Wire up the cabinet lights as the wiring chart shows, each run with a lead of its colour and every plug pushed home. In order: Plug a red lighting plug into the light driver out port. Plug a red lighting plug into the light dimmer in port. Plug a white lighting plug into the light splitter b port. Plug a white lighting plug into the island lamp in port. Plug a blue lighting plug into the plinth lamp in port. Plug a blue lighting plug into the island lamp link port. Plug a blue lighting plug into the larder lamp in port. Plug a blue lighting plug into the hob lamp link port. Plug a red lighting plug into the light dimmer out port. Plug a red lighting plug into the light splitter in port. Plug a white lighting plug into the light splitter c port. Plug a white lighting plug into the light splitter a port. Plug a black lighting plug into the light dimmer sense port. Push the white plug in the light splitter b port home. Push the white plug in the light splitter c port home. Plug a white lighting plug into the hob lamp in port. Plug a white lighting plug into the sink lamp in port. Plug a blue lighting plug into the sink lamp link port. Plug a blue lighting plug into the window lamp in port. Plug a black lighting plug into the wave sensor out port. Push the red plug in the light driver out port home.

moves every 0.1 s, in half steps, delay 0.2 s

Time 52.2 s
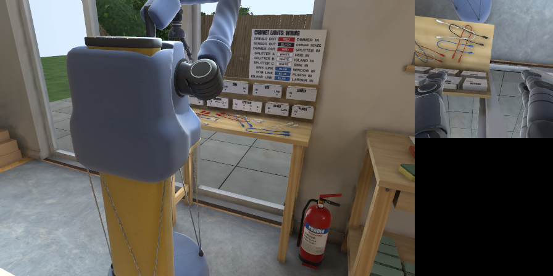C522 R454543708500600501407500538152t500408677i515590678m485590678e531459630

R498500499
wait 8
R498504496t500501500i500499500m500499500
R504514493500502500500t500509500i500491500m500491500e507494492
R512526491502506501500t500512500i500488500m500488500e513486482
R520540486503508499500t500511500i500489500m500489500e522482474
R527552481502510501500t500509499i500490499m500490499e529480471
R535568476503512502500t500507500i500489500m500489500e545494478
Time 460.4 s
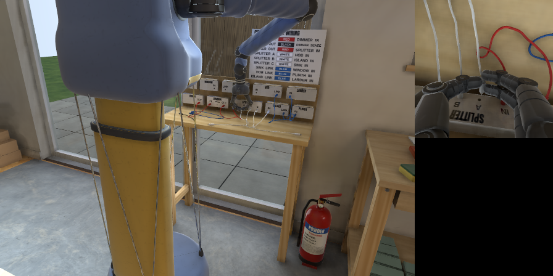C522 R558623677509599509407506535000t500486660i515504660m485510662e615477609

R504496505505502499500t500515491i500490494m500485492
R503496506t500514491m500486492
R504500509i500491494
R503500511
R501500510
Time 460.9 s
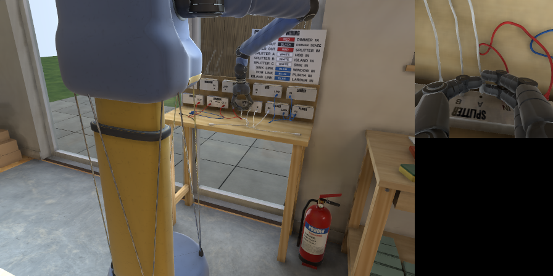C522 R559623679509599511407505536000t500486660i515504660m485510662e616477608

R502500508
R502500508
R502500508
R501500510t500515490i500490493m500485491
R503500511t500517488i500488492m500483490
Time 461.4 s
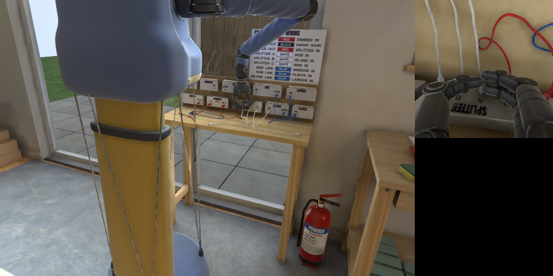C522 R560623681509599511407505536000t500486660i515504660m485510662e615478608

R504500514t500518487i500487491m500482489
R504500516
R504500514
R505498515
R506498517
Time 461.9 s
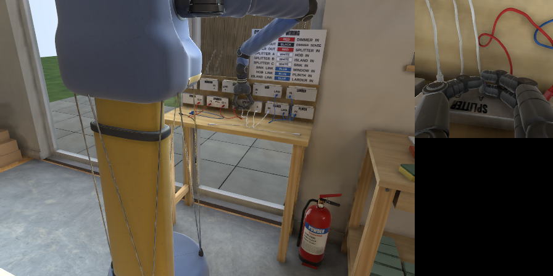C522 R561623682509599511407505536000t500486660i515504660m485510662e615478609

R498500499
hold
hold
R497498501
hold
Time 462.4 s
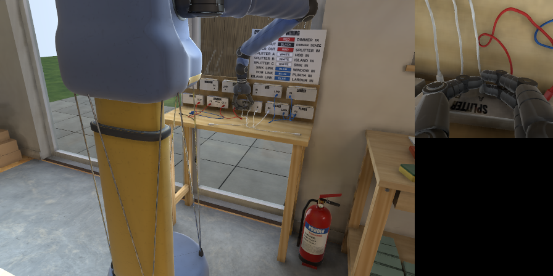C522 R561623682510599511407505536000t500486660i515503660m485510662e615478608

hold
hold
hold
hold
hold
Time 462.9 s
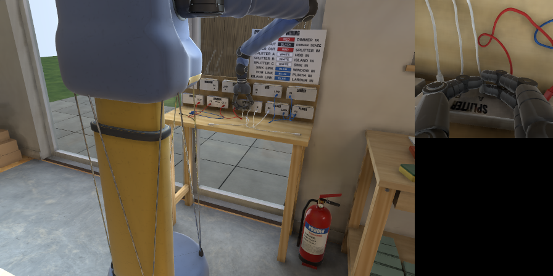C522 R561623682510599511407505536000t500486660i515503660m485510662e615478608

hold
hold
hold
hold
hold
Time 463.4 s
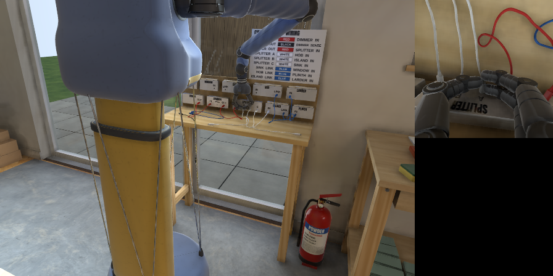C522 R561623682510599511407505536000t500486660i515503660m485510662e615478608

hold
hold
hold
hold
hold
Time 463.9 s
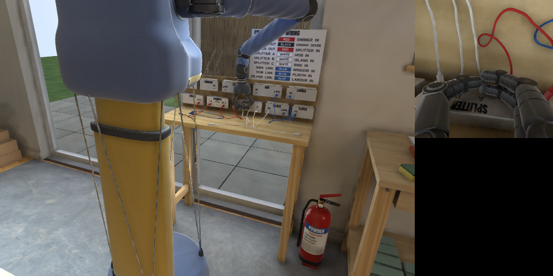C522 R561623682510599511407505536000t500486660i515503660m485510662e615478608

hold
hold
hold
hold
hold
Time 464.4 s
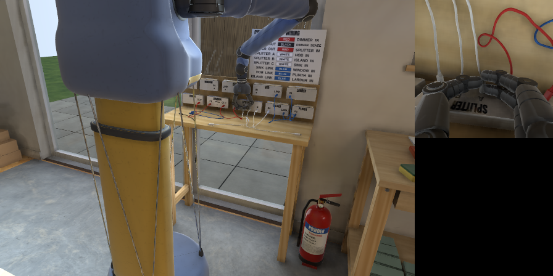C522 R561623682510599511407505536000t500486660i515503660m485510662e615478608

hold
hold
hold
hold
hold
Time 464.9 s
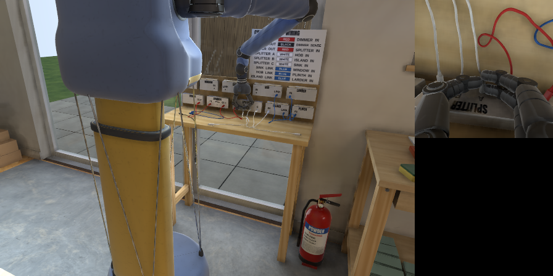C522 R561623682510599511407505536000t500486660i515503660m485510662e615478608

hold
hold
hold
hold
hold
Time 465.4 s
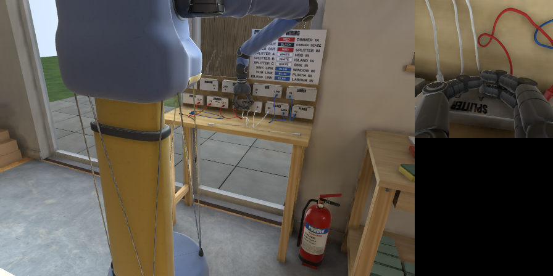C522 R561623682510599511407505536000t500486660i515503660m485510662e615478608

hold
hold
hold
hold
hold
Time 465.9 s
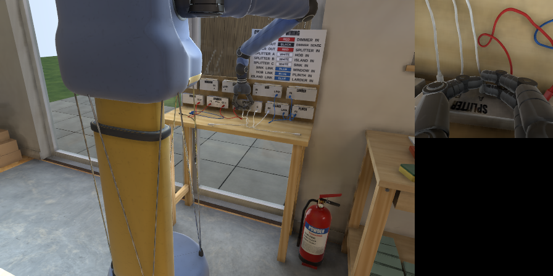C522 R561623682510599511407505536000t500486660i515503660m485510662e615478608

hold
hold
hold
hold
hold
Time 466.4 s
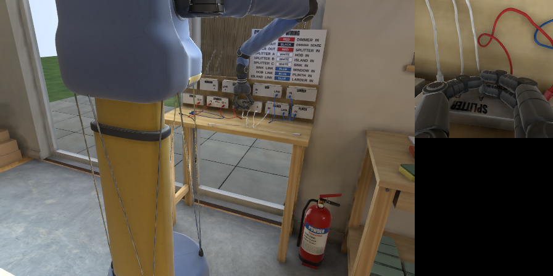C522 R561623682510599511407505536000t500486660i515503660m485510662e615478608

hold
hold
Rt500518488i500488492m500483490
Rt500512491i500495495m500489492
Rt500500498i500508499m500502497
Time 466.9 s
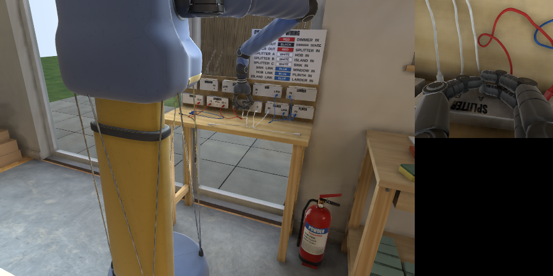C522 R561623682510599511407505536000t500486660i515503660m485510662e615478608

Rt500492498i500515500m500510498
Rt500491499i500517501m500512499
Rt500490500i500514501
Rt500496501i500507501
R497500498t500499500i500502500m500502500
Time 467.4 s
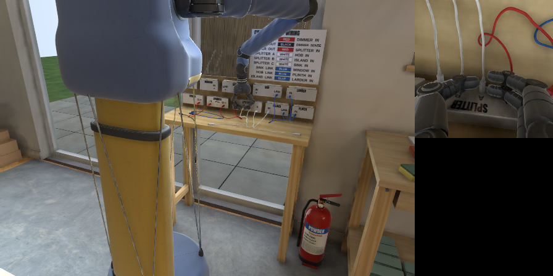C522 R561623682510599511407505536022t500476658i515521660m485521660e615478608

Rt500501500
R497500498i500499500
R495498497
R493486491
R488474488
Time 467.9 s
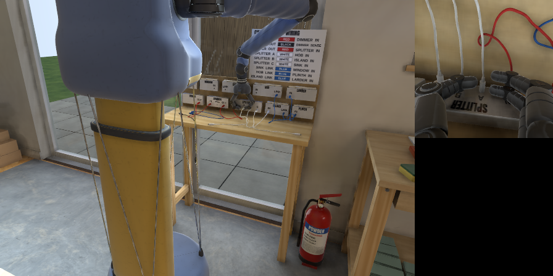C522 R561622682509599511407505536022t500477658i515522660m485522660e615478608

R473472487500494500500
R456478488500490500500
R434488494500484500500e480492530
R416498497499478502500e470496543
R402502498499472502500e463502550
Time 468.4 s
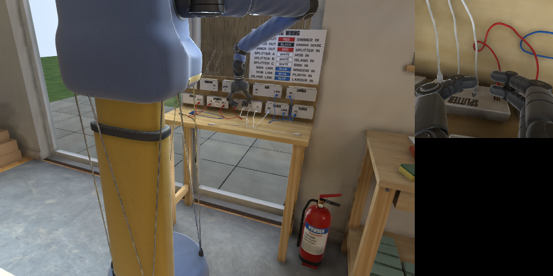C522 R549617680508599512404504527022t500477658i515521660m485522660e614475610

R395504496499470502500e459506555
R391502496499470502500e455508557
R387502499499470502500e447508559
R388500497499470502500e447508559
R390500498499472502500e441508556
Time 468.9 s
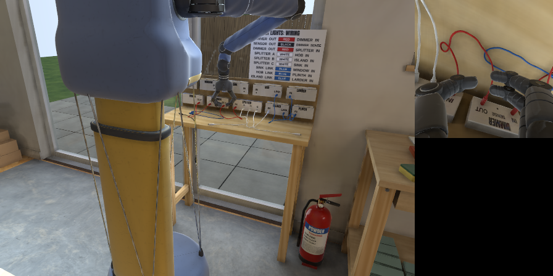C522 R524617679504599513400504503022t500477658i515521660m485522660e601476625

R390500498499472502500e441510556
R388504497498470503500e437508556
R390506498498470503500
R390506498499470502500
R392510499499470502500e426512551
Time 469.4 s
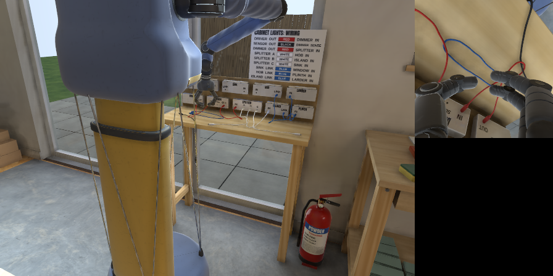C522 R494618679499599512403502476022t500477658i515521660m485522660e584478641

R396516499499470502500
R405520500499474502500
R419526499499476502500
R445528503499478502500
R466530503499480502500e471514513
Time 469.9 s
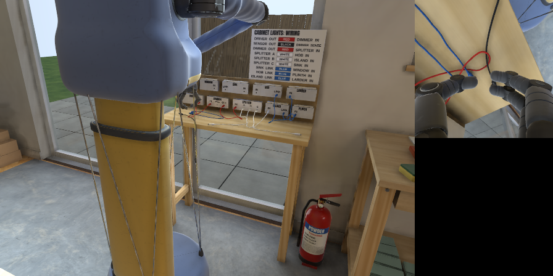C522 R469622679496599510412501452022t500477658i515521660m485522660e564484653

R481528505502484501500
R491522504502486501500
R496516502
R497510501500496500500
R497504498500498500500
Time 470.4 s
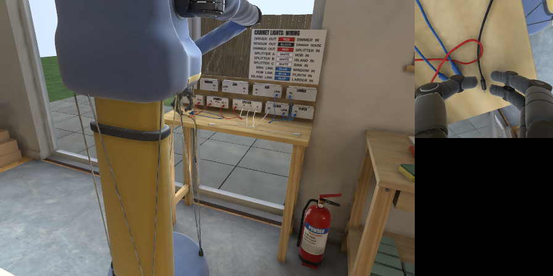C522 R464629681494599509420500440022t500477658i515521660m485522660e559487655

R497502498
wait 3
R498502499
R499506502
R498510503500498500500
R495510504
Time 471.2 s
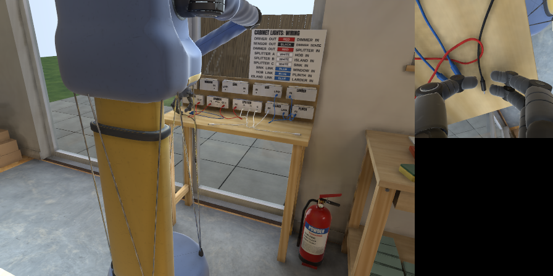C522 R464630681494599508421500439022t500477658i515521660m485522660e559488655

R494510506
R492510505
R492510505
R494510503
R494508503
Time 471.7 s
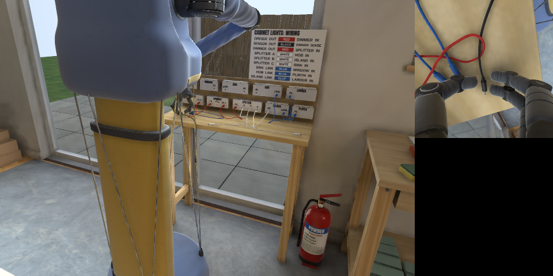C522 R463632682493599508421500439022t500477658i515521660m485522660e558490656

R494506503
R494506503
R495506501
R496506502
R495506504
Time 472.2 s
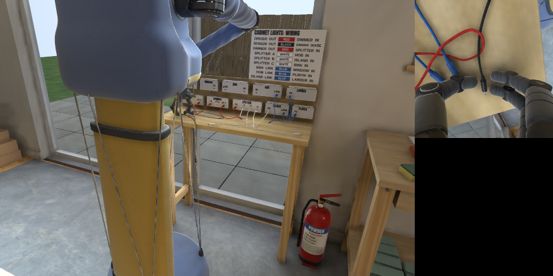C522 R462634683493599508421500439022t500477658i515521660m485522660e557491656

R494506503
R499500497
Ri500501501
hold
hold
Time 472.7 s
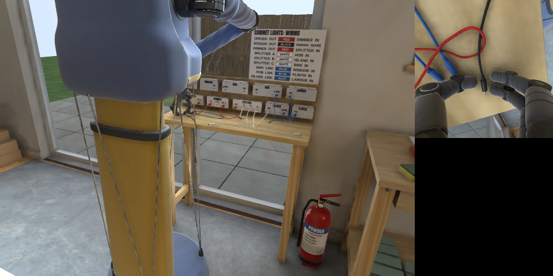C522 R462634684493599508421500439022t500477658i515521660m485522660e557491656

hold
hold
Rt500505500i500495500m500495500
R497502498
Ri500495500
Rt500503500i500495500m500495500
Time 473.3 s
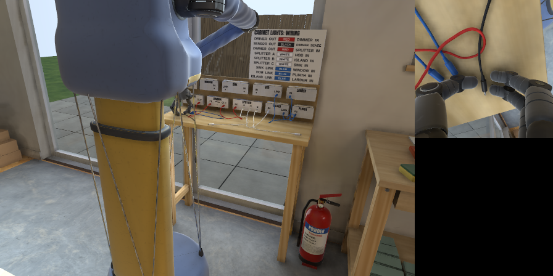C522 R462634683493599508421500439016t500480658i515518660m485519660e557491656

Rt500503500i500495500m500495500
Rt500503500i500495500
Rt500504500i500495500m500495500
R498502499t500499500i500495500m500501500
Ri500495500
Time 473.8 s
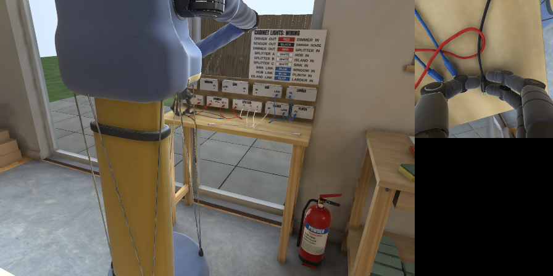C522 R462634683493599508421500439006t500484659i515511660m485514660e557492656

R498504499t500502499i500500499m500498499
Rt500504498i500501499
Rm500496499
Ri500499500
hold
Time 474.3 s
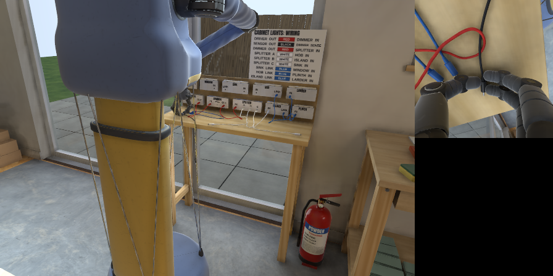C522 R462634683493599508421500439004t500485658i515510659m485513660e557492656

hold
hold
hold
R498504499
hold
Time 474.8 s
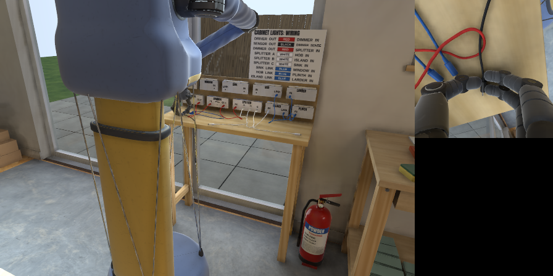C522 R462634683493599508421500439004t500485658i515509659m485513660e557492656

hold
R498502499
hold
hold
R498504499
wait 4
R498502499
hold
hold
hold
R497496501t500503499
R494488503
R490476508i500498499m500497499
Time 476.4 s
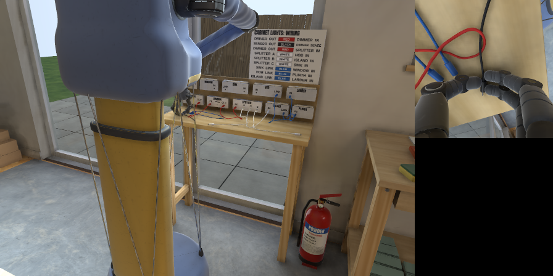C522 R462633684493599508421500439003t500485658i515510660m485512660e557491656

R488466512t500503499
R481454521t500504498i500497498m500496498
R469446533
R461444542e464456518
R459444546t500505497i500496498m500495498
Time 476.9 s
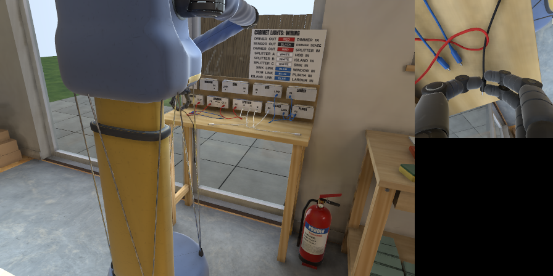C522 R458623689493599508421500439003t500485658i515509660m485512660e554485658

R456444546
R459444546t500506497i500495498m500494498
R459440543
R461436542t500508496i500494497m500493497
R464436537
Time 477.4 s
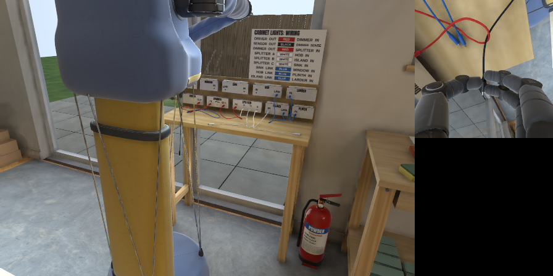C522 R446606702493599508421500439003t500485659i515509660m485512661e544475662

R470438531500502500500t500509495i500493496m500492496e473456507
R475436527501508498500
R478436522501516498500
R479432516501524498500t500510494i500492495m500490495
R485422514501528498500
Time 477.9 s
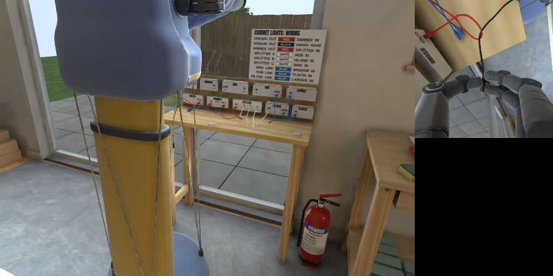C522 R439588710494599509416500445003t500486659i515509660m485512661e537464664

R487418511501528498500t500511494i500491495e490456497
R489416507500528500500e490444494
R491416504500528500500t500512493m500489494e480418491
R493414500501528498500t500513492i500490494m500488494e479412488
R494416499501526498500e480420486
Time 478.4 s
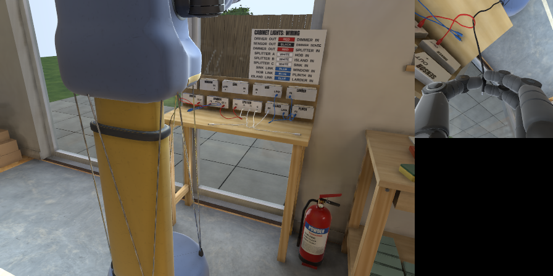C522 R437568712496599511406500467002t500486659i515509661m485512661e534450663

R497418498499526497500e479412481
R499416497498528499500t500514491i500488493m500487493e484418479
R501416494500528500500e493434480
R505416491501528498500t500515490m500486492e490424473
R507420488499526497500e488420470
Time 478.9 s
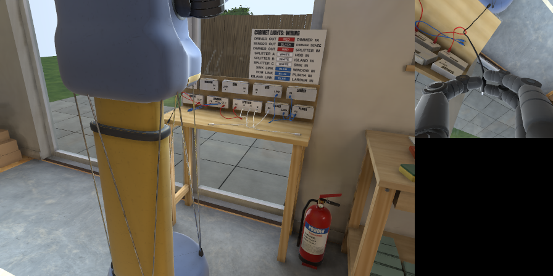C522 R437543711500599513400501494002t500486659i515508661m485512661e530428658

R505426487499524497500e493436473
R506436490500522500500e493440473
R504452493500518500500e487438471
R503464495498512499500e487454478
R501480494498506499500
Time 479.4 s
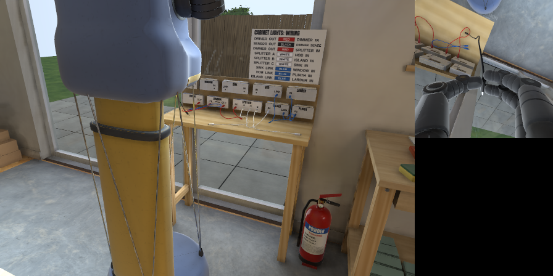C522 R439526709503599513401502514002t500486659i515508661m485512661e528410650

R499490497500504500500
R499496497
hold
hold
hold
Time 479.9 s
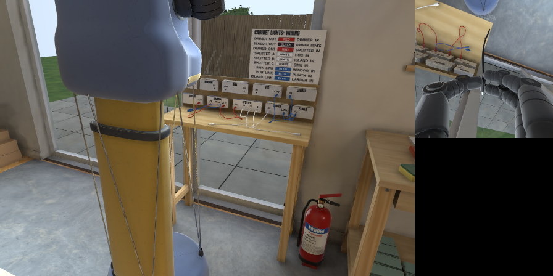C522 R439523709504599512401502516002t500486659i515508661m485512661e527407648

hold
hold
hold
R499502497
hold
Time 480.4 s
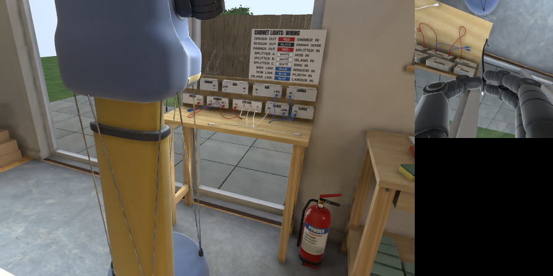C522 R439524709504599512401502516002t500486659i515508661m485512661e527407648

hold
hold
hold
hold
hold
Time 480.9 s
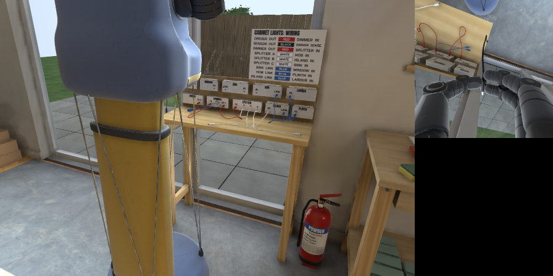C522 R439524708504599512401502516002t500486659i515508661m485512661e527407648

hold
hold
hold
hold
hold
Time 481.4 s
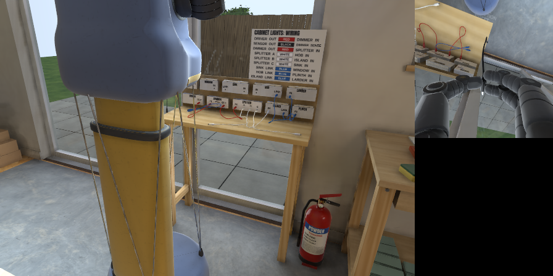C522 R439524708504599512401502516002t500486659i515508661m485512661e527407648

hold
hold
hold
hold
hold
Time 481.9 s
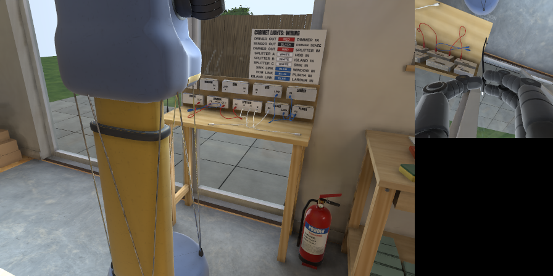C522 R439524708504599512401502516002t500486659i515508661m485512661e527407648

hold
hold
hold
hold
hold
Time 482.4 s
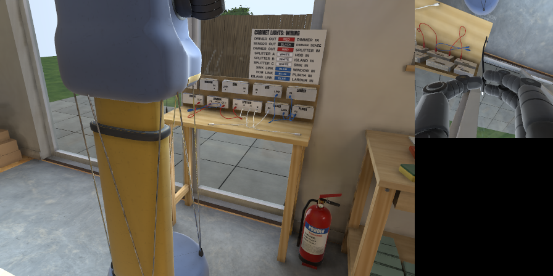C522 R439524708504599512401502516002t500486659i515508661m485512661e527407648

hold
hold
hold
hold
hold
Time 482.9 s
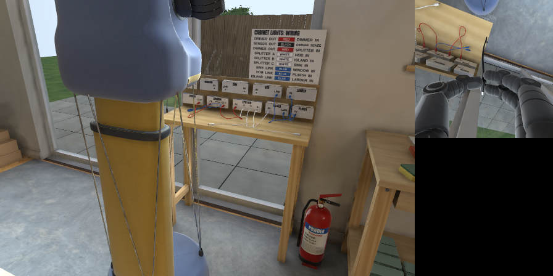C522 R439524708504599512401502516002t500486659i515508661m485512661e527407648

R499496497
R499488497
R500478496
R502470492
R510466487498502499500
R517470482498508499500e512472479
R529482475500516500500e514458469
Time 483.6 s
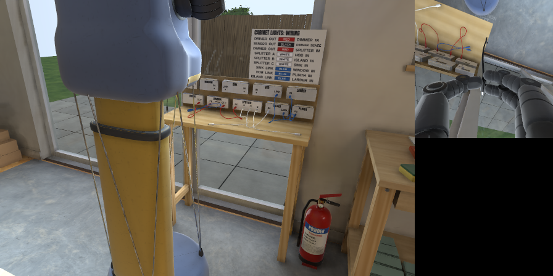C522 R440517707504599512401502517002t500486659i515508661m485512661e529404646

R539494465498522499500e525464469
R546506462498526499500e537486480
R547514463497526501500e547502488
R546522469497516501500
R545532471498508499500
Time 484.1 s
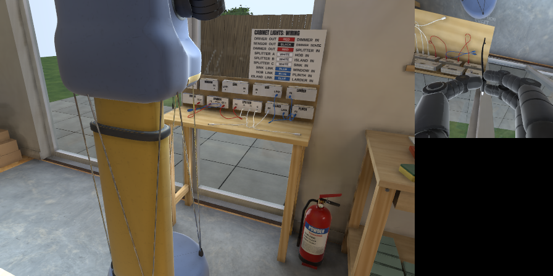C522 R451516699506599510407502536002t500486659i515508661m485512661e537398640

R548548470
R555562470
R562572469e560536496
R567578470e564538494
R569578469e562540493
